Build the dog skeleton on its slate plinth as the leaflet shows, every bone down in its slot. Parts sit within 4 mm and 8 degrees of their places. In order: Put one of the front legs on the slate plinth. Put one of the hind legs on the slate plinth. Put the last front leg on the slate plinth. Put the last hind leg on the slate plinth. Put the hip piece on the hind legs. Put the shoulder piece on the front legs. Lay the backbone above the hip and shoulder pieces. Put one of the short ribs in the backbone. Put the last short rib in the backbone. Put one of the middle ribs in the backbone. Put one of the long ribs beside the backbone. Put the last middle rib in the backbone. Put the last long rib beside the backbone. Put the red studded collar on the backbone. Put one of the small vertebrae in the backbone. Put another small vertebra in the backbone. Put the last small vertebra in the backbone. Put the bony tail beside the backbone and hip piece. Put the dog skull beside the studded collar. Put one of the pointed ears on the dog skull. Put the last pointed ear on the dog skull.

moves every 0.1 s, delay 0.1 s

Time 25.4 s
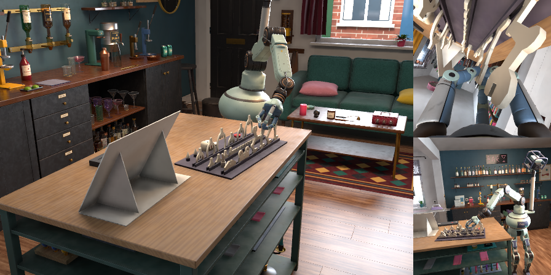C519 R562639700452554431582499443001t500489646i506505644m496505645e588555814

R500479501
R495474503501501500500
R488471506502501500500
R478471510504502499500
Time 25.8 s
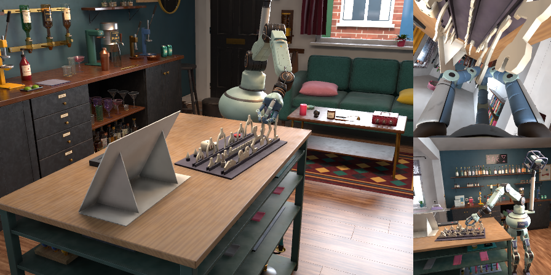C519 R561630701452555432582500442001t500489646i506505644m496505645e587548817

R467474515506503499500
R459480520507504499500
R456488523508504498500
R456498525510503497500m525480476
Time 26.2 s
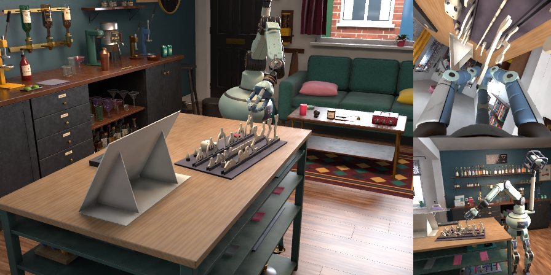C519 R548621707450560437579503439001t500489646i506505644m496505645e582541822

R456508527512502496500
R456515527512502495500
R455517526511501494500
R454516525510500494500
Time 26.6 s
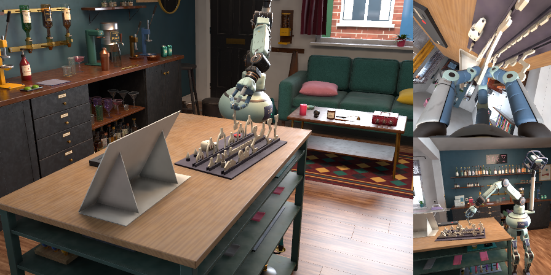C519 R527624720453573451578508437001t500489646i506505644m495505645e569536825

R453514523508500493500
R451512519506499493500
R448509515503498493500
R448505509500497494500t501525484m524479476
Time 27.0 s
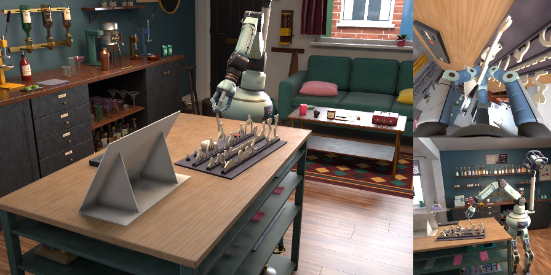C519 R509630729460582458579507439001t500489646i506505644m495505645e560537826

R446501504497496495500
R446497500494496497500
R446494497492496499500
R446490495491496502500
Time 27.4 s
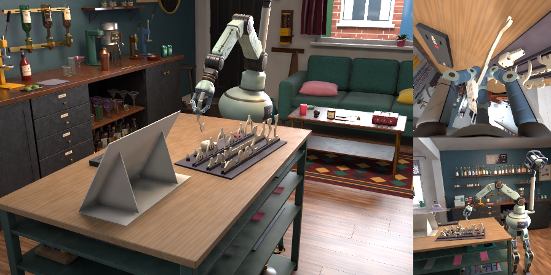C519 R483630731469582452582498443001t500489646i506505644m495504645e542543828

R447487492490496504500m528482474
R448485491490496505500
R448486491489497506500
R449491492489497506500
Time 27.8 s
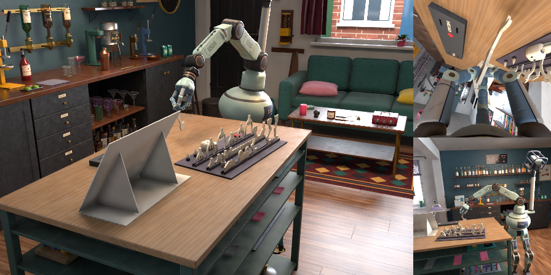C519 R460624727468573439586495449001t500489646i506505644m496505645e530550829

R449498493490498507500
R451506494491498507500
R455513496492498507500
R463514497494499506500
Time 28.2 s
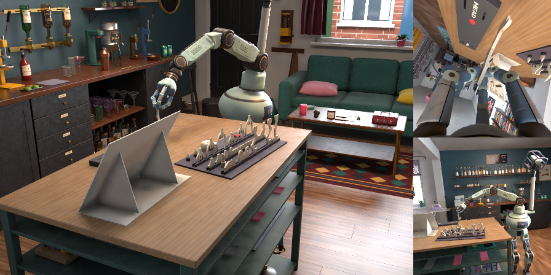C519 R440623725464562430587496451001t500489646i506505644m496505645e520560829

R475511498496500505500
R487506498497500503500
R496502499
hold
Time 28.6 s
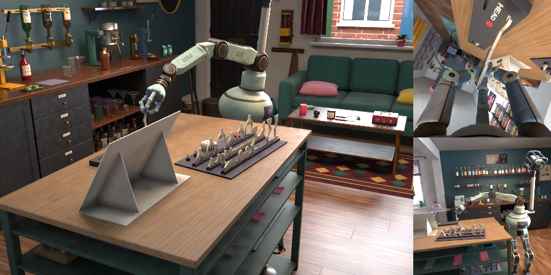C519 R428628724461554426588499453001t500489646i506505644m496505645e513573829

hold
hold
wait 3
R500500499
hold
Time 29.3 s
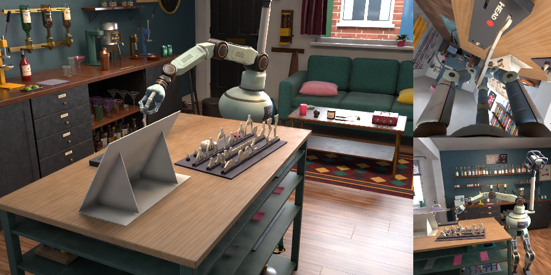C519 R428628724460554426588499452001t500489646i506505644m496505645e514572829

hold
hold
B500498501
B500492503
R500501499 B500486506
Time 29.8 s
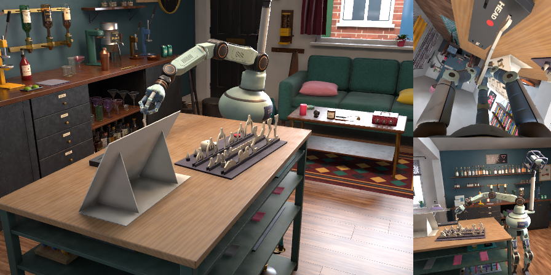C519 R428628724460554426588499453001t500489646i506505644m496505645e513573829

B500485506
B500490504
hold
hold
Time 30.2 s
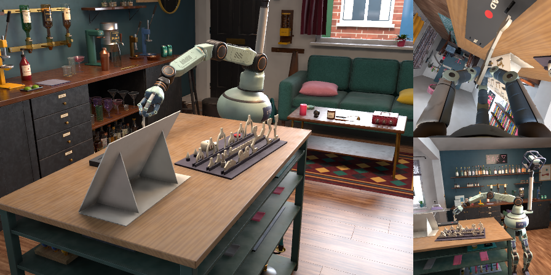C519 R428629715462554425589499454001t500489646i506505644m496505645e512573823

Rm527481474
hold
hold
hold
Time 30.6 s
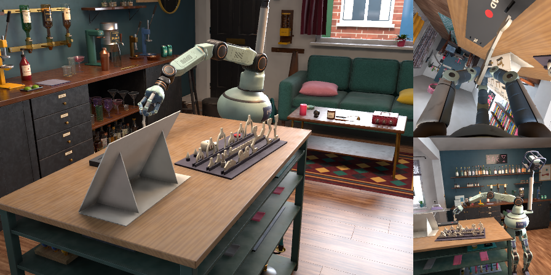C519 R429628716462554425589499454001t500489646i506505644m496505645e512573823

hold
R500500500
R500501499
R499504499
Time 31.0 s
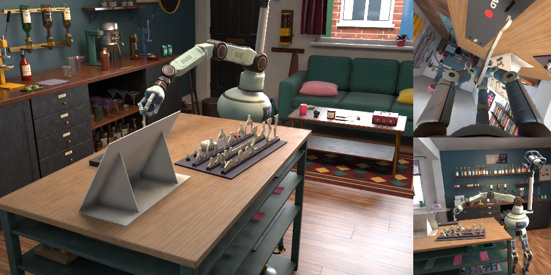C519 R429628716462554425589499454001t500489646i506505644m496505645e512573823

R499507500501500501500
R500508500
R500507500
R500504500
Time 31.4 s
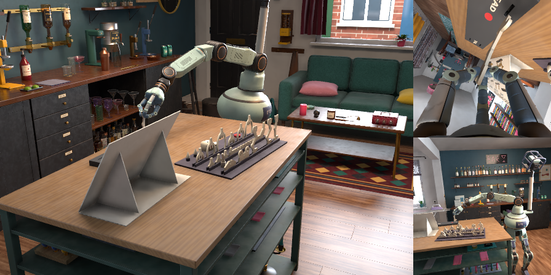C519 R428631716461554426589500454001t500489646i506505644m496505645e512575823

hold
hold
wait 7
R499500501
hold
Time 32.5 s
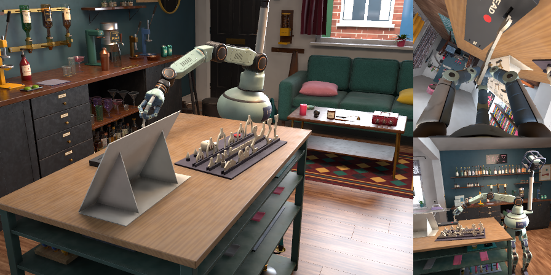C519 R428631716461554426589500454001t500489646i506505644m496505645e512575823

R500500500
hold
R501501499500500501500m526480474
R502506498501502503500
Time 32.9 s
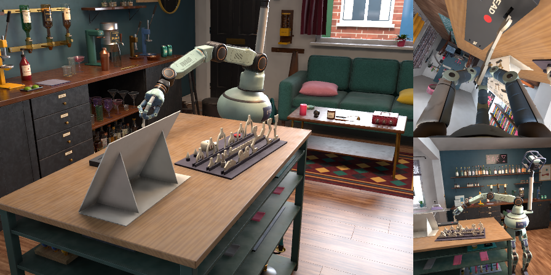C519 R428631716461554426589501454001t500489646i506505644m496505645e512575823

R503511497501504506500
R502510497501503505500
R501506499
R500504500500501500500
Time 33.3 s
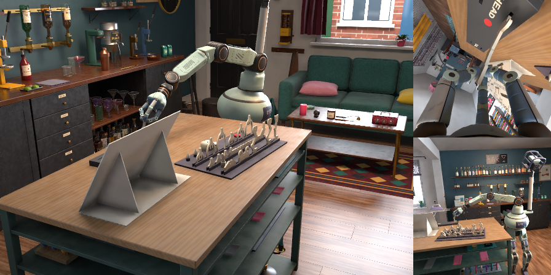C519 R429635715455553428587507451001t500489646i506505644m496505645e514576821

hold
R502501499
R503500499
R503500499
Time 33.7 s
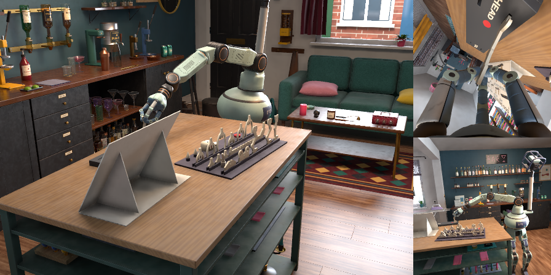C519 R429636715455553428586506450001t500489646i506505644m496505645e514575820

R502501499
R499503500500500499500
R496504502
R496504502500500499500
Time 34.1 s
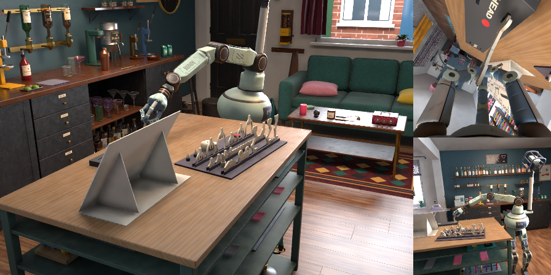C519 R429636715455553428586506450000t500489646i506505644m495504645e514576820

R498504501m528482475
hold
hold
R500501500
R500498500
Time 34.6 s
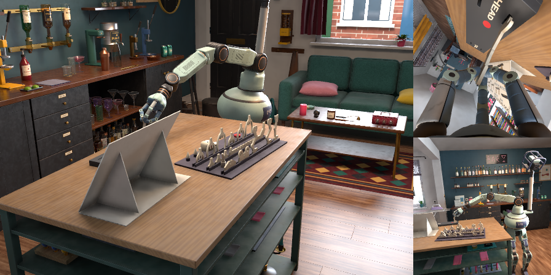C519 R429636715455553428586505450001t500489646i505505644m495505645e514576821

R500496500
R500494500
R500496500
R500498500
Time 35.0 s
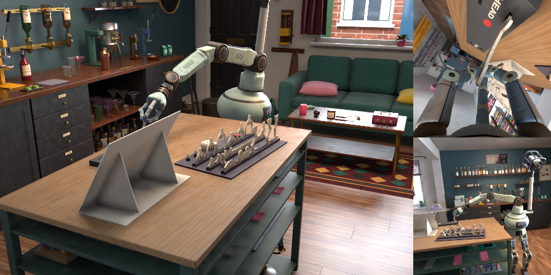C519 R429634715455553428586505450001t500489646i506505644m496505645e514575821

hold
hold
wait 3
R495501502497499496500
R491501504495499493500
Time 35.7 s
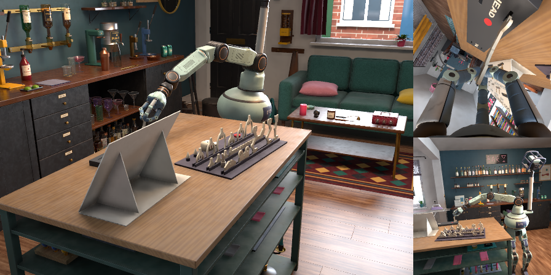C519 R428634716457553427587502450001t500489646i506505644m496505645e513576821

R493503504
R497503501499500498500
R500503499
R500503500
